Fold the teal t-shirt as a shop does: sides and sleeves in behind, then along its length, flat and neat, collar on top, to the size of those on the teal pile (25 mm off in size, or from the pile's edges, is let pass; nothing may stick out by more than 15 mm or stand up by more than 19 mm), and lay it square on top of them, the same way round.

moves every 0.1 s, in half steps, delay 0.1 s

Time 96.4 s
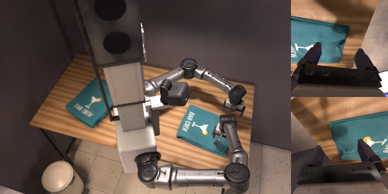C552 R584824427505600498411506546094e573762349 L606824472505600497589494454094e543780528

R457496522503500505500 L459496523503500505500e480498530
R460496521501500504500 L459496523503500505500e481496528
R460496521501500504500 L460496521
R462496521 L462498521501500502500
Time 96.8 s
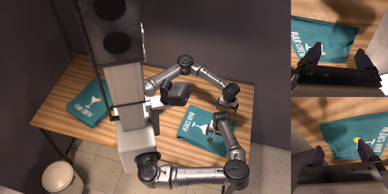C552 R575824432502600499411503546094e574762351 L598824476502600499589497454094e540780533

R467498518501500502500 L467500518501500504500
R471500516501500502500 L471500516
R476500513 L479500511
R481500510 L483500510501500502500
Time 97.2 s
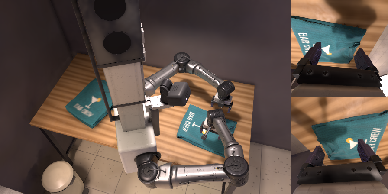C552 R568823435501600500411501546094e574761355 L591823480501600499589499454094e535780539

R486500507 L486500507
R493500504 L491500504
R497500503
hold
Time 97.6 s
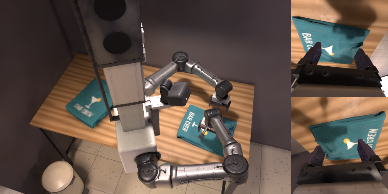C552 R566823437500600500411501546094e574761357 L588823481500600500589500454094e533780541

hold
hold
L503502497500500500491
L508504492
L516508483
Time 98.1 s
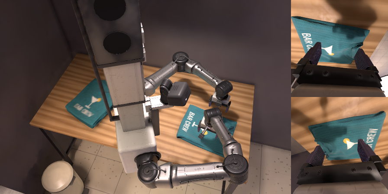C552 R566823437500600500411500546094e574761357 L589824481500600500589500454094e533780541

L524512477
L530516472500500500491
L534518469
L535520467500500498491
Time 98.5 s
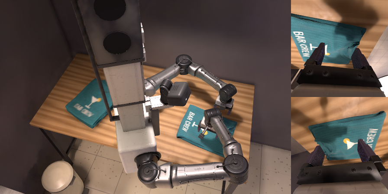C552 R566823437500600500411500546094e574761357 L595827476499600500589500454076e538781536

L534524469
L532528469500500500491
L532530471e524506461
L531530473500500498491e522510462
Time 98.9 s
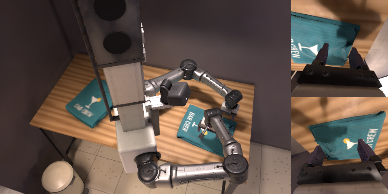C552 R566823437500600500411500546094e574761357 L602832469499600500589500454058e544784527

L529532474e519516464
L525538475500500500497
L522544479500500500500
L519546482
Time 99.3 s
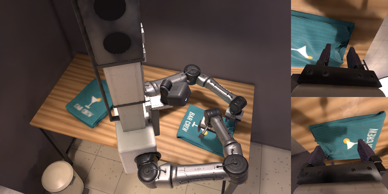C552 R566823437500600500411500546094e574761357 L609840463500600500589500454047e548787519

L514546487
L508544494
L505536495
L502526499
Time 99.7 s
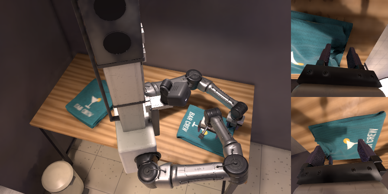C552 R566823437500600500411500546094e574761357 L611850461500600500589500454047e550793514

L502516500
L500508500
hold
hold
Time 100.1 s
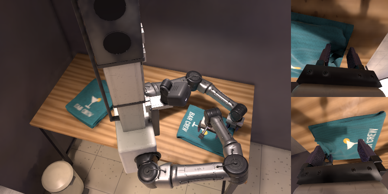C552 R566823437500600500411500546094e574761357 L612853461500600500589500454047e550795513

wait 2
L502500500500500500496
L502500499
L505500497
L505500497
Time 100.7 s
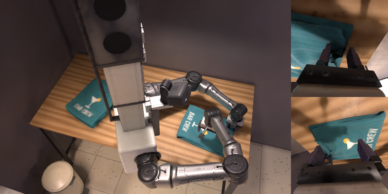C552 R566823437500600500411500546094e574761357 L612853461500600500589500454047e550795513

L505500497
L504500499500500500496
L502500499
L502500499500500500496
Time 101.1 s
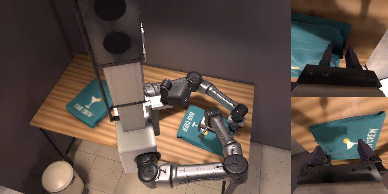C552 R566823437500600500411500546094e574761357 L613853460500600500589500454039e551795512

hold
L500500500500500500496
hold
L500500500500500500496
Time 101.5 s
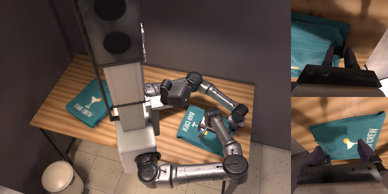C552 R566823437500600500411500546094e574761357 L613853460500600500589500454031e551795511

L502500500
L502498499500500500496
L505496497
L507496496500500500496
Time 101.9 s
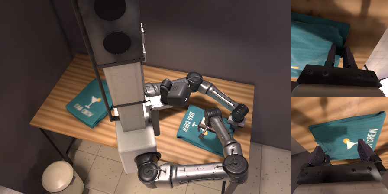C552 R566823437500600500411500546094e574761357 L614853460500600500589500454023e551795511

L510496494
L512496493500500500496
L512496493
L510498494500500500496
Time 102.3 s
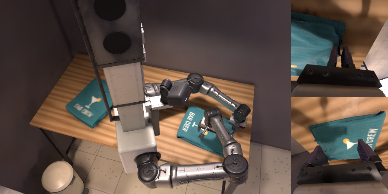C552 R566823437500600500411500546094e574761357 L616852458500600500589500454015e552795509

L510498494
L512500495500500500497
L512500493
L510500494500500500497
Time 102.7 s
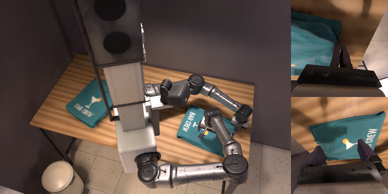C552 R566823437500600500411500546094e574761357 L618852457500600500589500454006e553795506

L510500494
L510500494
L507500496
L505500497
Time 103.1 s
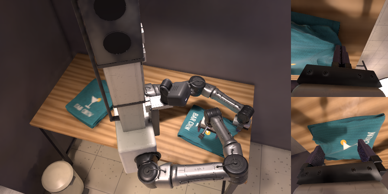C552 R566823437500600500411500546094e574761357 L620852456500600500589500454002e554795502

hold
hold
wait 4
R505500497501500502491
R510504494
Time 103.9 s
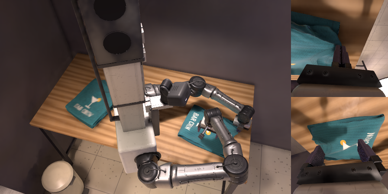C552 R566823437500600500411500546094e574761357 L621852456500600500589500454002e554795502

R518508492500500500500
R528510488
R535514484
R542516482500500500491e500508484
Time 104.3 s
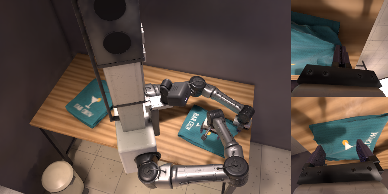C552 R570825435500600500411499546085e574763355 L621852456500600500589500454002e554795502

R544520480e499508485
R544522480500500500491
R542524482
R542526482500500500491 L500500500
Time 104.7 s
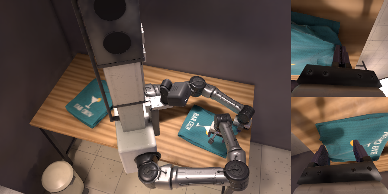C552 R579829431499600500411499546068e574766351 L621852456500600500589500454002e554795502

R541530483
R539532485500500498496
R535536484
R532538485500500500500
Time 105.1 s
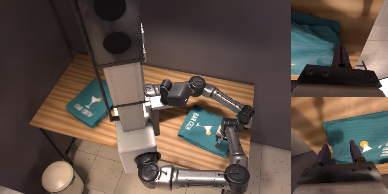C552 R588836427499600500411499546055e575771349 L621852456500600500589500454002e554795502

R530542487
R525544490
R519546490e501520502
R514546493
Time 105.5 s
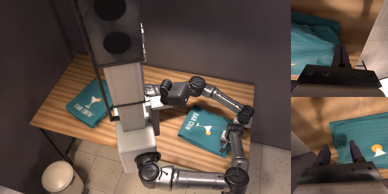C552 R595845425499600500411499546055e575777348 L621852456500600500589500454002e554795502

R509542496
R504536499
R502524500
R502514500
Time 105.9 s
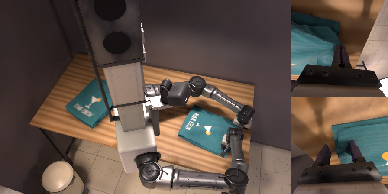C552 R597854424499600500411499546055e575782349 L621852456500600500589500454002e554795502

hold
R500502498
hold
hold
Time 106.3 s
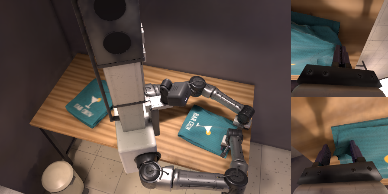C552 R597856424499600500411499546055e575783350 L621852456500600500589500454002e554795502

hold
R500502500500500500497
hold
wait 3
R500500500500500500497
